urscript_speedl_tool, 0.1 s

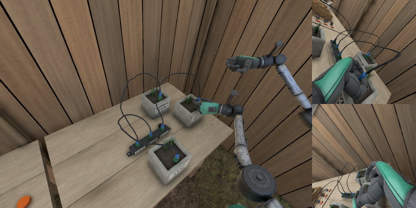R 408 354 639, -79 34 -51, -54 -1 84, 24, tips 16 19 106, 16 74 108, 6 44 75, -10 40 66, -21 39 59. L 269 544 609, -34 31 89, 93 -1 36, 0, tips 17 -35 105, 19 -57 107, 6 -44 63, -10 -42 56, -22 -41 51. Base. Camera 722, 4 70 71, 100 -5 0

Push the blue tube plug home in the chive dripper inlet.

speedl(in_tool([0.000, 0.000, 0.000, 0.00, 0.00, 0.00]), a=5) # right
rq_move(190) # right
set_thumb([0.000, 0.000, 0.000]) # right
set_index([0.000, 0.000, 0.000]) # right
set_middle([0.000, 0.000, 0.000]) # right
set_ring([0.000, 0.000, 0.000]) # right
set_little([0.000, 0.000, 0.000]) # right
speedl(in_tool([-0.028, -0.007, 0.004, 0.00, 0.00, 0.00]), a=5) # left
rq_move(255) # left
set_thumb([0.000, 0.000, 0.000]) # left
set_index([0.000, 0.000, 0.000]) # left
set_middle([0.000, 0.000, 0.000]) # left
set_ring([0.000, 0.000, 0.000]) # left
set_little([0.000, 0.000, 0.000]) # left
set_base([0.000, 0.000, 0.00])
